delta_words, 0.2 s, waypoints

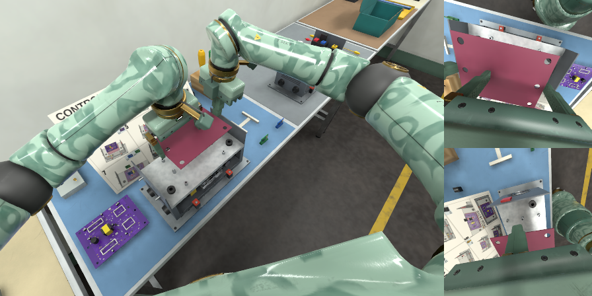R -14 404 427, -12 99 2, 71 10 -70, 0. L -106 401 326, -2 99 13, -70 8 -71, 110. Base. Camera 645, 0 80 59, 100 0 0

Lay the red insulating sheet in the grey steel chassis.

R left 6 down 3 near 6 tipnear 1 ccw 1 tipleft 1 open 1 L right 4 down 2 away 2 tipaway 1 tipright 1 B500500500
